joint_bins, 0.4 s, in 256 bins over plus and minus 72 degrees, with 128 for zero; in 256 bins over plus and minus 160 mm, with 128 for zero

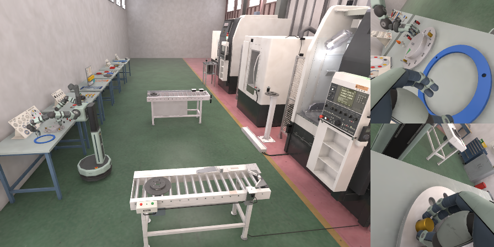R joints 113 23 31 85 16 -57 -140, 457 -143 878, 0 0 -100, -64 77 1, 14, tips 12 26 104, 20 54 105, 4 51 105, -8 36 47. L joints 123 46 19 62 26 -75 -138, 503 407 968, -1 -1 -100, 0 100 -1, 41, tips 13 -12 104, 20 -66 105, 5 -67 105, -8 -34 56. Torso joints 739. Base. Camera -1120 3157 2307, -12 -91 -41, -99 12 1

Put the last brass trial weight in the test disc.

130 128 128 129 128 127 129 70 128 123 128 128 133 128 128 133 128 128 128 129 128 128 128 128 128 128 128 132 128 128 128 128 128 128 128 128 128 128 128 128 128 128 128 128
